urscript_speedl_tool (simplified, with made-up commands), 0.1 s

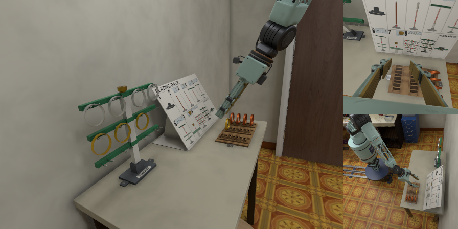R 205 269 759, -49 84 22, 52 9 85, 70. Camera 404, -3 33 94, 99 10 0

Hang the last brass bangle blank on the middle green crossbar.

speedl(in_tool([-0.085, 0.171, 0.032, -0.11, -0.01, -0.08]), a=5)
rq_move(153)
